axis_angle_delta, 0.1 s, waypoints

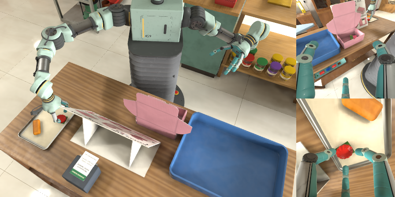R 546 -486 48, 0 0 -100, -96 -28 0, 57, tips 0 -37 147, 31 18 147, -31 18 146. L 331 345 247, 58 -67 -46, -57 -74 37, 142, tips 0 82 147, 71 -41 147, -71 -41 147. Base. Camera 1125 11 1060, -57 -3 -82, -6 100 0

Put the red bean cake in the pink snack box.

right position: 0.1 0.0 -2.4; rotation: -0.72 -0.69 -0.01 0.2; gripper: 6.2; thumb: 0.0 -0.2 0.0; index: 0.3 0.1 0.0; middle: -0.2 0.2 0.0
left position: 0.0 0.0 0.0
base: 0.0 -0.1 0.1
